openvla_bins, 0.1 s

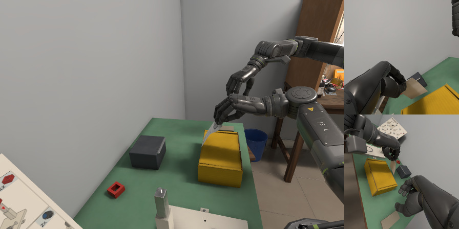R 283 -68 715, -9 92 38, -90 8 -42, 26, tips 15 26 124, 21 68 125, 4 67 126, -13 68 122, -27 70 109. L 160 15 573, -58 62 53, 76 65 8, 0, tips 15 -40 123, 20 -51 125, 4 -52 125, -12 -48 121, -27 -50 109. Base. Camera 471, -7 -89 -44

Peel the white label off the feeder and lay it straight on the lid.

128 128 128 128 128 128 70 128 128 128 128 128 128 128 128 128 128 128 128 128 128 128 128 128 128 128 128 128 0 128 128 128 128 128 128 128 128 128 128 128 128 128 128 128 128 128 128
